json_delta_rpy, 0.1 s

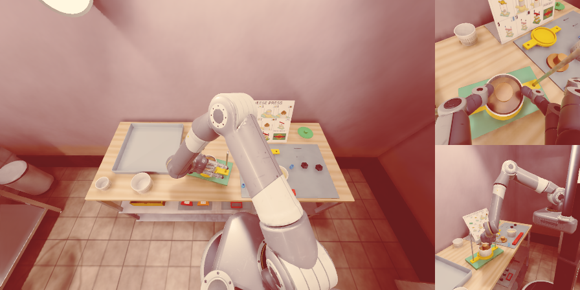R 434 391 139, 63 -23 -74, -33 -94 1, 55, tips 0 -40 176, 30 120 161, 0 38 178, -30 122 159. Base. Head 19 55. Camera 8 183 980, 54 19 -82, 33 -94 0

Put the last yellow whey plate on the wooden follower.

{"arm": {"position": {"x": -7.6, "y": -16.5, "z": 11.7}, "rotation": {"roll": 0.1, "pitch": 1.7, "yaw": 3.1}, "grip": 0.37}}
